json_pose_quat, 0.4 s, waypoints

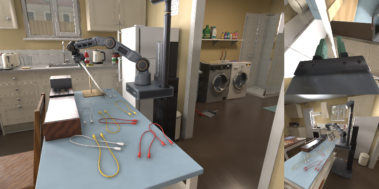R 514 -325 268, -41 -22 -89, 91 2 -42, 30. Base. Camera 650 1390 472, -37 -88 -28, -92 39 1
{"arm": {"position": [0.514, -0.325, 0.268], "rotation": [0.075, -0.664, -0.709, 0.226], "gripper": 0.030}, "base": [0.000, 0.000, 0.000]}

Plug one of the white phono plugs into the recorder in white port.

{"arm": {"position": [0.500, -0.309, 0.307], "rotation": [-0.023, -0.588, -0.798, 0.127], "gripper": 0.022}}
